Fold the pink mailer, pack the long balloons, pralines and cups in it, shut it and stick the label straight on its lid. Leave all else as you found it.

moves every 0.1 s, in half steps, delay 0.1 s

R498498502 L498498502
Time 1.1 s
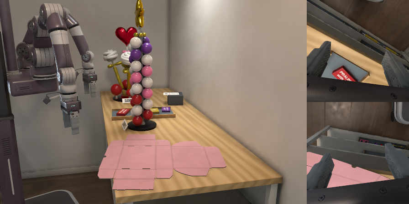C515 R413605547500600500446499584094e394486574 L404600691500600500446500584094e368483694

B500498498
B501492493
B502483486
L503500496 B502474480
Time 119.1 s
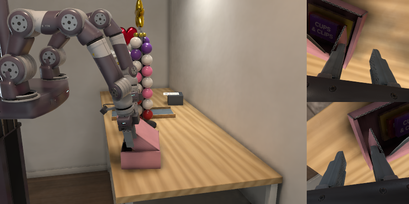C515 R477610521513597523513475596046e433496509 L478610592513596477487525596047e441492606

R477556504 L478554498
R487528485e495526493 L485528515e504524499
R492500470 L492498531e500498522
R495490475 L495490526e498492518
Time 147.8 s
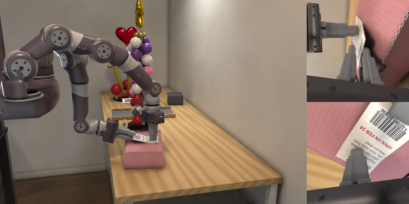C515 R498621558500600500428500569000e450520535 L479615557593530518469595499014e420530550

L469494500
R496502501 L471492504
R485488501 L478484530499500504500
R467474500 L482474562498502508526
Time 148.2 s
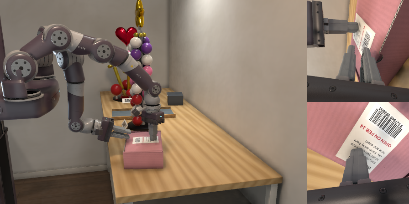C515 R498622558500600500428500570000e450520535 L473614557593531518469595499014e417528548

R439476500 L488470579498502510500
R416492500 L491474586500500510500
R434508501 L493476588500498510500
R467518500 L493476588502498511500
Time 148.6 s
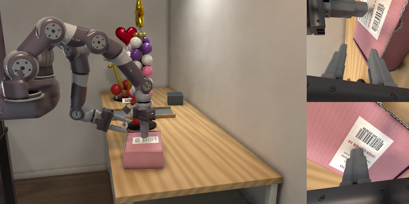C515 R487618558501600500428501569000e444511535 L471609573591538517462593499040e422519559

R488522500 L494476591502498513500
R498514500 L496478583500498512500
R498488500e502508500 L494484550e518476554
R498464500500502500540 L495494515
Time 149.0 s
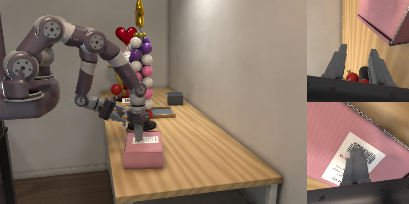C515 R483622558500600499428500570000e443512536 L470604592587546518454589499040e428509579

R497446495502510500500 L498498500
R498440491500518500500
R497450483500522500500
R495466473500522500500
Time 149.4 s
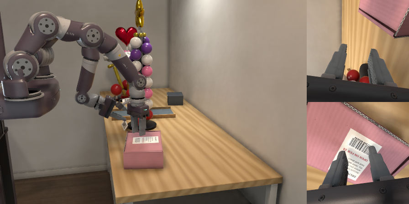C515 R483612557500600500433500574040e440505534 L469603594587546518453588499040e429509581

R494472450500524500500
R492472427500524502500
R490472416500522502500 L498498500
R490472415500522500500
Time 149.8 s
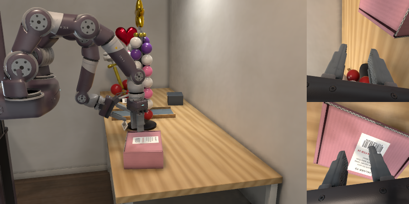C515 R482605547500600500447500585040e438497527 L470603594587546518453588499040e429509581

R488472414498524500500
R490472418498522502500
R494484450498512502500
R497494483498504500500
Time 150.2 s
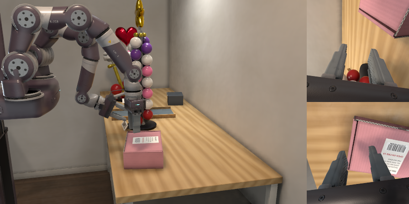C515 R480599529500600501463499593040e435490516 L470603594587546518453589499040e429509581

hold
hold
hold
hold
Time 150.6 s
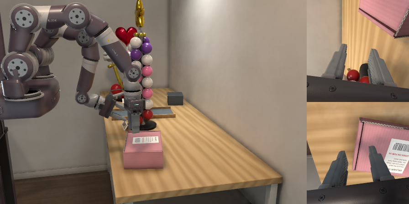C515 R480599527500600500464500593040e434490515 L470603594587546518453588499040e429509581

hold
hold
hold
hold
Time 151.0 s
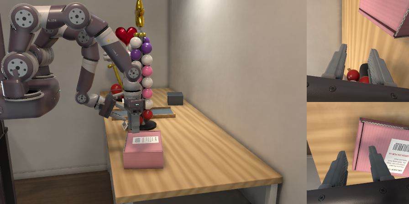C515 R480599527500600500464500593040e435490515 L470603594587546518453588499040e429509581

hold
hold
hold
hold
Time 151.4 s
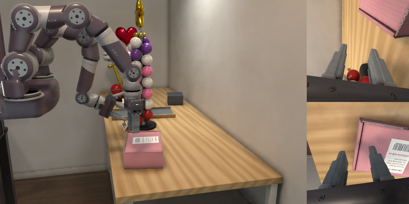C515 R480599527500600500464500593040e435490515 L470603594587546518453588499040e429509581

done
